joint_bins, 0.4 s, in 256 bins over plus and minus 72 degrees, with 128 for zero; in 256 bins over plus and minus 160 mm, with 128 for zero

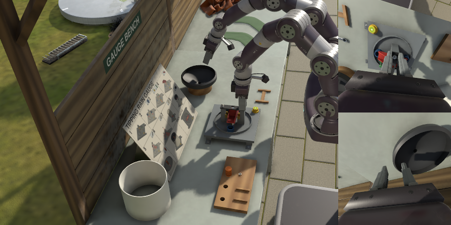R joints 7 36 22 68 -1 33 2, 616 -262 125, 33 -5 -94, 15 99 0, 39. L joints -21 13 27 103 0 37 23, 394 65 125, 0 0 -100, -4 100 0, 17. Torso joints 718. Base. Camera 173 1443 1274, 29 -71 -64, -95 -29 -11

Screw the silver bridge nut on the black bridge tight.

128 128 128 128 128 128 128 105 128 128 128 128 127 128 220 46 128 128 128 128
